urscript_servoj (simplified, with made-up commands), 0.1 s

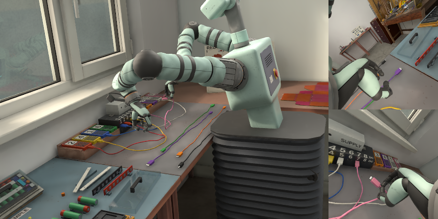R joints 121 36 -97 122 -144 114 -61, 447 -32 108, 10 12 -99, 74 -67 -1, 0, tips 14 35 91, 15 46 93, 5 38 52. L joints 108 86 -105 115 -112 129 -8, 378 368 102, 3 17 -99, 99 -17 0, 9, tips 14 -24 90, 14 -55 92, 5 -36 63. Torso joints 157. Base. Camera -262 1440 573, 43 -85 -30, -90 -42 -8
right: servoj([2.1126, 0.6343, -1.6930, 2.1331, -2.5066, 1.9897, -1.0624])
right: rq_move(255)
right: set_thumb([0.014, 0.035, 0.091])
right: set_index([0.015, 0.046, 0.093])
right: set_middle([0.005, 0.038, 0.052])
left: servoj([1.8895, 1.5056, -1.8282, 1.9994, -1.9631, 2.2496, -0.1362])
left: rq_move(227)
left: set_thumb([0.014, -0.024, 0.090])
left: set_index([0.014, -0.055, 0.092])
left: set_middle([0.005, -0.036, 0.063])
set_torso([0.157])
set_base([0.000, 0.000, 0.0000])

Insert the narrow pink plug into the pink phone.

right: servoj([2.0938, 0.7283, -1.7391, 2.0775, -2.4926, 1.9767, -1.0827])
right: set_thumb([0.021, 0.062, 0.065])
right: set_index([0.023, 0.019, 0.065])
